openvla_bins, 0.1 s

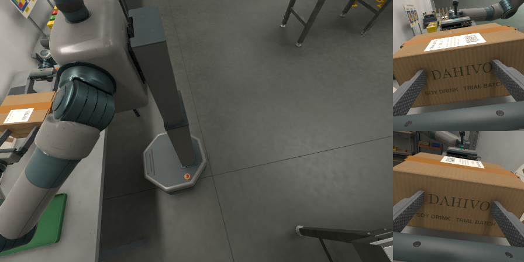R -852 -188 890, 8 95 -30, -100 9 1, 128. L -838 0 787, -6 -78 63, 100 -9 -1, 128. Base. Camera 840, -5 -48 -88

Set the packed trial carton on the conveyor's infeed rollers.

133 119 116 129 135 140 255 123 119 116 129 135 141 254 128 128 128
